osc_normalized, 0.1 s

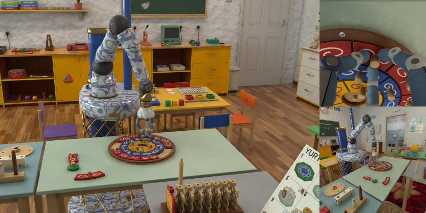R 286 194 780, 0 0 -100, 50 87 0, 18, tips 0 -14 146, 16 9 147, -16 9 146. Base. Camera 1974 -112 1480, -93 21 -31, 21 98 1

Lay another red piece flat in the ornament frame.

[-0.001, -0.004, 0.026, 0.000, 0.000, 0.000, 0.67, 0.000, -0.015, 0.000, 0.007, 0.002, 0.000, -0.008, 0.002, 0.000, 0.000, 0.000, 0.000]
